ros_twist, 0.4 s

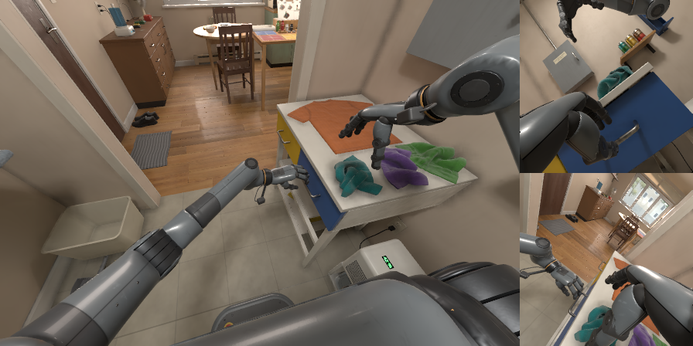R 384 -338 1016, 0 0 -100, 100 0 0, 96, tips 17 -13 122, 29 106 123, 6 107 125, -18 107 121. L 502 -282 739, -3 -69 -72, 3 72 -69, 31, tips 17 -23 124, 26 -71 125, 6 -71 124, -15 -71 121. Base. Head -14 49. Camera 126 -19 1293, 64 -16 -75, -25 -97 0

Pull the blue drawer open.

right_twist: {linear: {x: 0.000, y: 0.000, z: 0.000}, angular: {x: 0.00, y: 0.00, z: 0.00}}
right_gripper: {position: 0.096}
right_thumb: {thumb_x: 0.000, thumb_y: 0.000, thumb_z: 0.000}
right_index: {index_x: 0.000, index_y: 0.000, index_z: 0.000}
right_middle: {middle_x: 0.000, middle_y: 0.000, middle_z: 0.000}
right_ring: {ring_x: 0.000, ring_y: 0.000, ring_z: 0.000}
left_twist: {linear: {x: -0.003, y: -0.063, z: -0.051}, angular: {x: 0.00, y: 0.00, z: 0.00}}
left_gripper: {position: 0.031}
left_thumb: {thumb_x: 0.000, thumb_y: 0.000, thumb_z: 0.000}
left_index: {index_x: 0.000, index_y: 0.000, index_z: 0.000}
left_middle: {middle_x: 0.000, middle_y: 0.000, middle_z: 0.000}
left_ring: {ring_x: 0.000, ring_y: 0.000, ring_z: 0.000}
cmd_vel: {linear: {x: 0.000, y: 0.000}, angular: {z: 0.000}}
head: {pan: 0.00, tilt: 0.00}
